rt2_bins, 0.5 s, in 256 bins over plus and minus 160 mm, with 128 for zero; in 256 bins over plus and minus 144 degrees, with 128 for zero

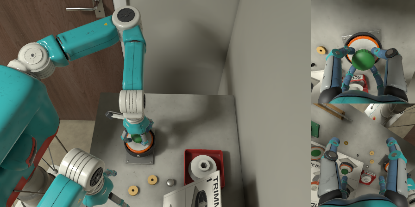R 418 -27 1031, 0 0 -100, 0 100 0, 126, tips 0 -73 123, 72 0 123, 0 72 123, -72 0 123. L 394 243 879, 0 0 -100, -80 60 0, 54, tips 0 34 123, 33 0 123, 0 -34 123, -34 0 123. Camera 657 -174 1830, -22 49 -84, 93 36 -4

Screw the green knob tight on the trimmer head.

0 128 128 128 128 128 128 0 128 128 128 128 128 128 128 128 128 128 128 128 128 128 128 128 128 185 136 128 129 128 129 128 128 128 127 128 128 128 128
